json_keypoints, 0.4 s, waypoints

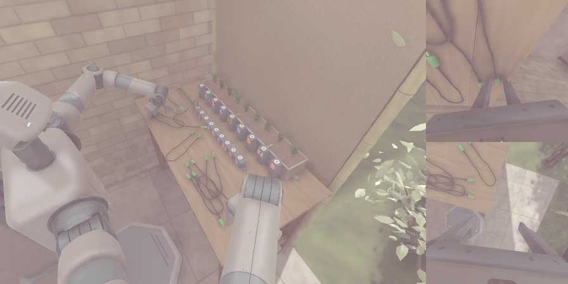R 406 -445 260, 0 0 -100, 0 -100 0, 128. L 526 530 20, -17 51 -84, -95 -31 0, 31. Base. Camera 213 -559 885, 40 56 -73, 80 -60 -1
{"right": {"points": [406.0, -444.9, 379.7, 405.6, -370.7, 259.8, 405.8, -518.7, 259.6]}, "left": {"points": [545.7, 468.8, 121.1, 501.6, 521.9, 19.6, 550.1, 537.8, 19.7]}, "base": [0.0, 0.0, 0.000]}

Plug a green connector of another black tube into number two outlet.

{"right": {"points": [405.6, -444.9, 379.7, 405.4, -370.7, 259.8, 405.5, -518.7, 259.5]}, "left": {"points": [545.8, 469.0, 120.1, 516.3, 526.9, 18.8, 535.3, 533.2, 18.8]}}
